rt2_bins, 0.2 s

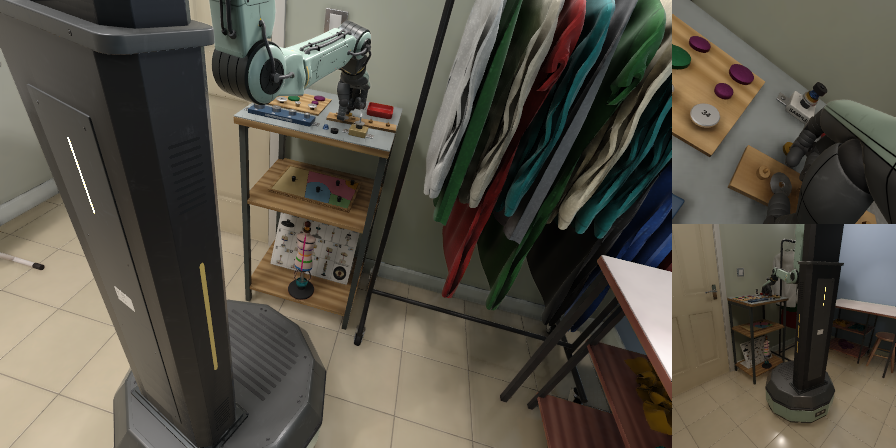R 571 55 830, 0 0 -100, 96 27 0, 20, tips 22 29 129, 23 84 131, 8 52 89, -13 48 80. Base. Camera -347 -454 1209, 71 37 -60, 54 -83 13

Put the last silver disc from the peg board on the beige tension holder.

0 128 128 126 128 128 128 210 128 128 128 128 128 128 128 128 128 128 128 128 128 128 128
